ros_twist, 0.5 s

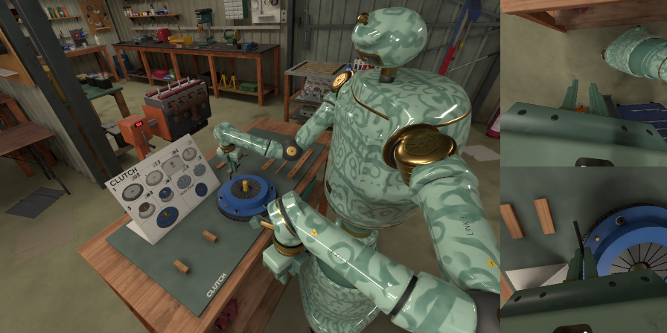R 520 -238 91, -8 -6 -100, -88 48 4, 5. L 347 349 208, 0 0 -100, -79 -62 0, 21. Base. Camera 399 642 750, 4 -80 -59, -100 0 -7

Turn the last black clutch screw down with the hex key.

right_twist: {linear: {x: -0.005, y: 0.003, z: -0.005}, angular: {x: 0.00, y: 0.00, z: -0.18}}
right_gripper: {position: 0.000}
left_twist: {linear: {x: 0.000, y: 0.000, z: 0.000}, angular: {x: 0.00, y: 0.00, z: 0.00}}
left_gripper: {position: 0.021}
cmd_vel: {linear: {x: 0.000, y: 0.000}, angular: {z: 0.000}}
